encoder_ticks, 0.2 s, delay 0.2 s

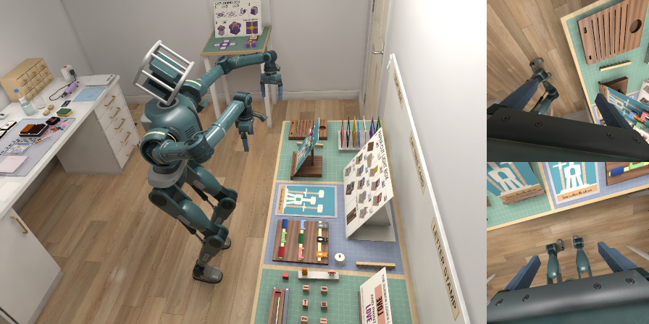R joints 118 30 -94 101 -64 95 -108, 407 -88 297, 0 0 -100, 0 -100 0, 110. L joints 94 73 -78 92 107 -99 81, 442 379 234, 1 -28 -96, 84 -52 16, 110. Torso joints 367. Base. Camera 757 -1342 1283, -23 73 -65, 97 19 -13
3388,2388,978,3203,1315,3128,818,110,3113,2874,1161,3099,3266,927,2965,110,367,0,0,2048

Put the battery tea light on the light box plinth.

3387,2388,978,3204,1314,3127,819,110,3259,2824,1028,3093,3251,893,3031,110,369,0,0,2048
